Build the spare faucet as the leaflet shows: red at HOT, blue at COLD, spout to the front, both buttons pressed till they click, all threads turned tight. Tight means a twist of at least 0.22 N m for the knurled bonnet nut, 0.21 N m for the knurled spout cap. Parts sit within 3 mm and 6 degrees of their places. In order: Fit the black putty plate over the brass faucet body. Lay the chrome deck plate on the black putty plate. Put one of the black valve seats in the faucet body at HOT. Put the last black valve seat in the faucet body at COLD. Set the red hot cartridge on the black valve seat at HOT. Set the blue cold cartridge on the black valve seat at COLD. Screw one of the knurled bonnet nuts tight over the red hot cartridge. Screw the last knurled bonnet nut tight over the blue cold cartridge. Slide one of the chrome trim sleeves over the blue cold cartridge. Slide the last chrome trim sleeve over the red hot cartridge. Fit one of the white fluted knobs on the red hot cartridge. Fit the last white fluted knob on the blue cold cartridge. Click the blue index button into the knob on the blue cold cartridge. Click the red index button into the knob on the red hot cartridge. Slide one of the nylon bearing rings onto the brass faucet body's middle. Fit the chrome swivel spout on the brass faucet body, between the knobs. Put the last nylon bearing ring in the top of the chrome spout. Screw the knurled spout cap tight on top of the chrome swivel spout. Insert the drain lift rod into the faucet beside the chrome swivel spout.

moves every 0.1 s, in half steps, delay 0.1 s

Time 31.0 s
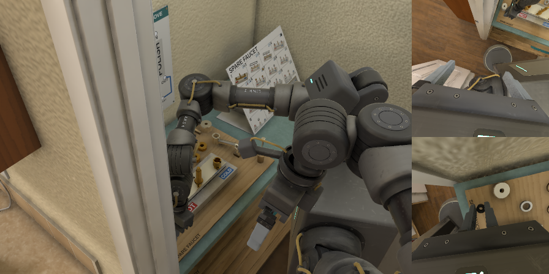C543 R472762418483596479422500563019e492682488 L528646352479598502554510584110e565598289

R511464605
R511474607
R511482605
R511492595
R510502581500500500500e542496572
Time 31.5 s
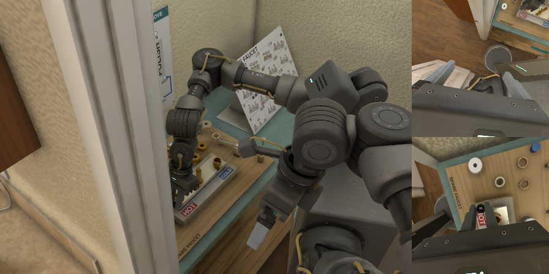C543 R475754444484596479422500563019e501675513 L528646352479598502554510584110e565598289

R507512560
R502516540
R501514518
hold
hold
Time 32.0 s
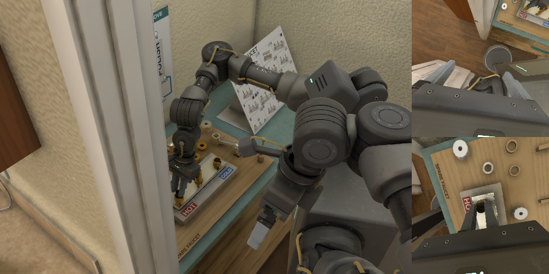C543 R476757455484596479422501563019e508676525 L528645352479598502554510584110e565598289

hold
hold
R500502500
R500506498
R500510498
R500510498
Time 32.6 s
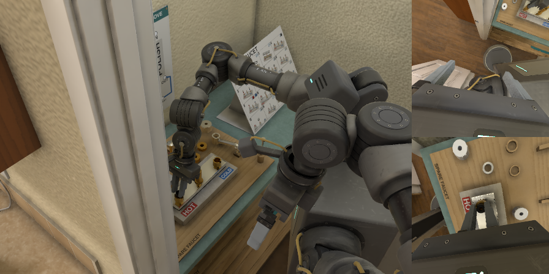C543 R476758455484596479422500563019e508677525 L528645352479598502554510584110e565598289

R500508500
R500506500
R500506500
R500506500
hold
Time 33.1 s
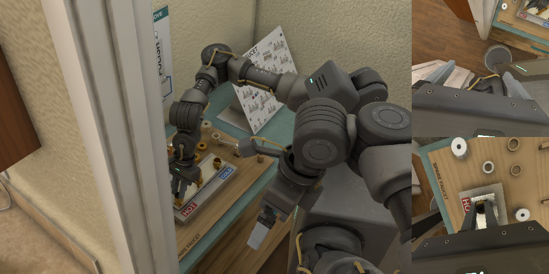C543 R476760455484596479422500563019e508678525 L528645352479598502554510584110e565598289

hold
hold
R500500500500500500514
hold
hold
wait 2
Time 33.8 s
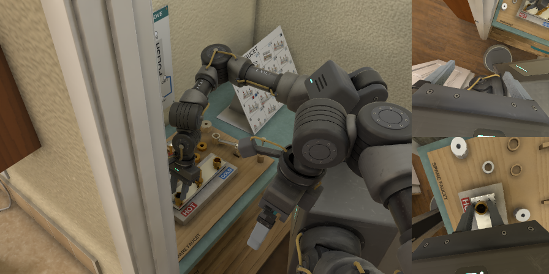C543 R476760455484596479422500563033e508679525 L528645352479598502554510584110e565598289

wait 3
R504480504500502498500
R507458510500506498503
R520442531500510496500
R533440552500514494500
R546448578502520492500e553442557
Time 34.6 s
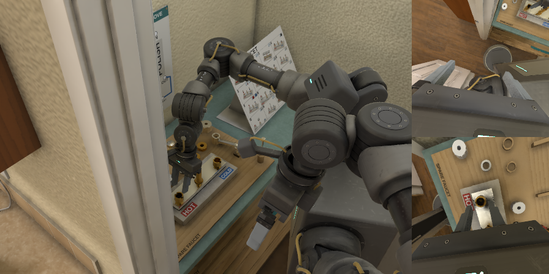C543 R479752459485597480425502566036e510674527 L528646352479598502554510584110e565598289

R551462593503524490500e565440561
R557476601503526490500e575456564
R557488601503528488503e577480562
R561496599505530488500e579478558
R565502597505532488500e583482556
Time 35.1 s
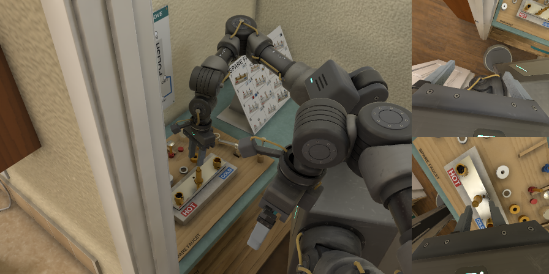C543 R492744482489598485442506581039e526663542 L528645352479598502554510584110e565598289

R573508590507532490500e583490552
R582512584507534488500e582490544
R588518575507534488500e580500540
R593522569507532490500e584512538
R593530561506530492500e582524534
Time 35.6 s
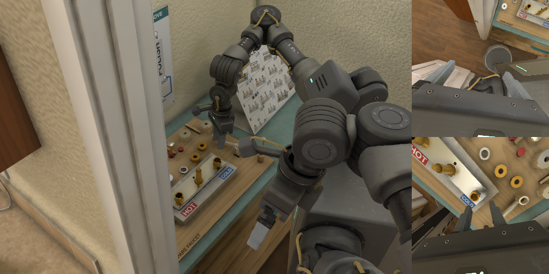C543 R511747503494600492468506594039e547661555 L528645352479598502554510584110e565598289

R593536557506528492500
R593544553506528492500
R588550549506524494500
R572556540504520494500
R554558533504516496500
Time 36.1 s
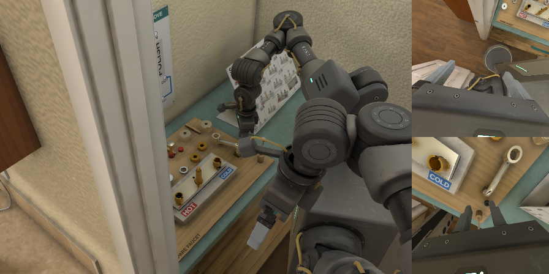C543 R534758517498600498490502600039e569669562 L528645352479598502554510584110e565598289

R531554522504512498500
R515544513502508498500
R506526504
hold
hold
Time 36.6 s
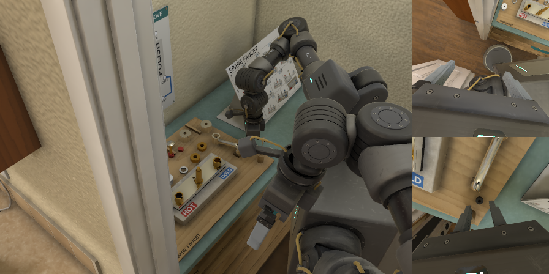C543 R540768521500600499498501600039e575676564 L528645352479598502554510584110e565598289

hold
hold
R500512498
R500524496
R502534496
